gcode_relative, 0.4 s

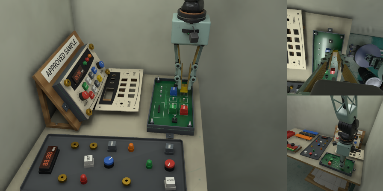R 660 -222 74, 0 0 -100, -100 0 0, 20. Base. Camera 707 673 604, 10 -83 -56, -99 -12 0

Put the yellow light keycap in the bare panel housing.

G91 G1 X-1.5 Y0.1 Z-8.9 A0.0 B0.0 C0.0 S10.8
